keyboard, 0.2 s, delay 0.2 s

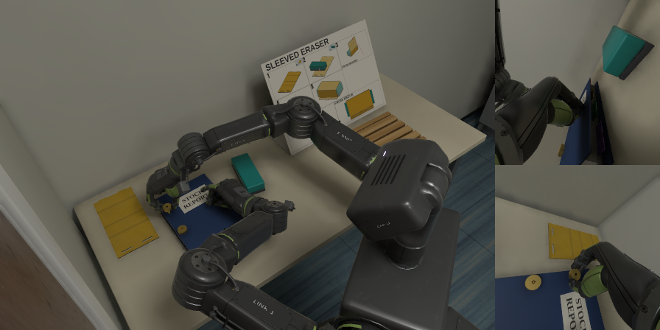R -285 888 716, 0 100 -1, -100 0 0, 18, tips 15 30 124, 24 63 125, 6 63 125, -10 43 56, -22 41 51. L -151 908 741, -69 70 19, 31 52 -80, 0, tips 12 -46 122, 21 -51 126, 4 -51 127, -12 -47 122, -28 -85 109. Base. Camera 1748, -5 72 69, 100 7 0

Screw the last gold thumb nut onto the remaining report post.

R> f3 x14
